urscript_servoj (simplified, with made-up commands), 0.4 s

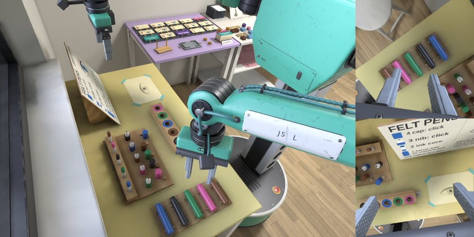R joints 94 53 -85 90 92 -98 41, 635 -355 342, 0 0 -100, -8 -100 0, 110. L joints 102 34 -107 101 90 -85 106, 601 171 269, 8 16 -98, 65 -76 -7, 40. Torso joints 662. Base. Camera 812 344 733, -41 -55 -72, -85 53 8
right: servoj([1.6360, 0.9289, -1.4807, 1.5693, 1.6035, -1.7095, 0.7206])
right: rq_move(0)
left: servoj([1.7841, 0.5916, -1.8680, 1.7607, 1.5716, -1.4786, 1.8490])
left: rq_move(162)
set_torso([0.662])
set_base([0.000, 0.000, 0.0000])

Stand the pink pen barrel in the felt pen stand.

left: servoj([1.6840, 0.4993, -1.9299, 1.7773, 1.4600, -1.4606, 2.2979])
